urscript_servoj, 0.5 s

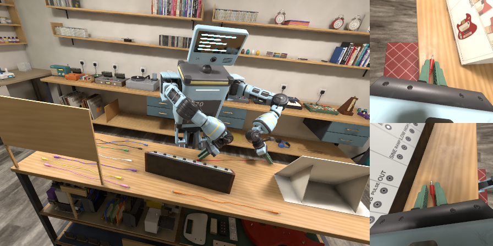R joints 106 -4 -125 86 95 -100 4, 386 -96 33, -5 -70 -71, -100 8 -1, 19. L joints 105 44 -126 110 37 -85 -45, 494 353 26, 45 55 -71, 78 -63 0, 11. Torso joints 476. Base. Camera 1166 -458 719, -84 26 -47, 25 96 8
servoj([1.8506, -0.0739, -2.1765, 1.4963, 1.6517, -1.7474, 0.0720]) # right
rq_move(211) # right
servoj([1.8386, 0.7662, -2.1955, 1.9131, 0.6539, -1.4837, -0.7866]) # left
rq_move(230) # left
set_torso([0.476])
set_base([0.000, 0.000, 0.0000])

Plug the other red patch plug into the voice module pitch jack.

servoj([1.8148, -0.0905, -2.1950, 1.4630, 1.6190, -1.7308, 0.0509]) # right
rq_move(212) # right
servoj([1.8388, 0.7666, -2.1956, 1.9142, 0.6535, -1.4841, -0.7861]) # left
rq_move(254) # left
